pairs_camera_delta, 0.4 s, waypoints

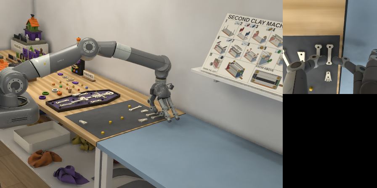R 90 105 1988, -7 94 34, 63 31 -72, 13, tips 0 -19 158, 30 124 158, 0 17 160, -30 125 157. Base. Camera 786, 7 -94 -34

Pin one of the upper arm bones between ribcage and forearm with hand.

position x=-1 y=+16 z=+6 rotation rx=+0.0 ry=+0.1 rz=+0.0 grip=-1 thumb thumb_x=+0 thumb_y=+0 thumb_z=-1 index index_x=+0 index_y=+1 index_z=-1 middle middle_x=+0 middle_y=+0 middle_z=+0 ring ring_x=+0 ring_y=+1 ring_z=+0 | base forward=+0 left=+0 turn_left=+0.0
